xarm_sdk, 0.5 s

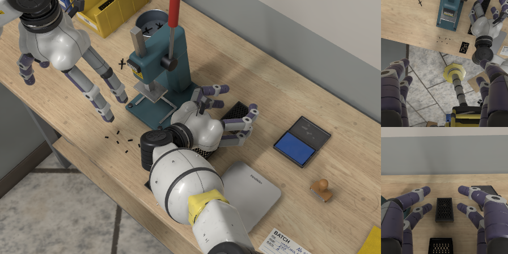R 1035 0 987, 87 -20 -45, -22 -98 0, 80, tips 29 -53 235, 29 52 235, -29 52 235, -29 -53 235. L 731 266 1311, 0 0 -100, 0 -100 0, 202, tips 29 117 235, 29 -117 235, -29 -117 235, -29 117 235. Camera 248 -438 2364, 41 32 -85, 50 -86 -9
right.set_servo_cartesian([1035.1, 0.2, 987.3, -179.9, -63.3, -12.7])
right.set_gripper_position(335)
right.move_thumb(29.5, -52.7, 234.6)
right.move_index(29.5, 52.5, 234.6)
right.move_middle(-29.5, 52.5, 234.6)
right.move_ring(-29.5, -52.5, 234.6)
left.set_servo_cartesian([730.7, 265.5, 1310.5, -179.9, 0.1, 0.0])
left.set_gripper_position(850)
left.move_thumb(29.5, 116.8, 234.6)
left.move_index(29.5, -116.7, 234.6)
left.move_middle(-29.5, -116.7, 234.6)
left.move_ring(-29.5, 116.8, 234.5)

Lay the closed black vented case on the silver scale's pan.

right.set_servo_cartesian([1049.9, -2.2, 982.5, -179.8, -66.2, -12.9])
right.set_gripper_position(338)
right.move_thumb(29.5, -52.9, 234.7)
right.move_index(29.5, 52.8, 234.7)
right.move_middle(-29.5, 52.9, 234.7)
right.move_ring(-29.5, -53.2, 234.6)
left.set_servo_cartesian([730.3, 265.5, 1310.7, -180.0, 0.0, 0.0])
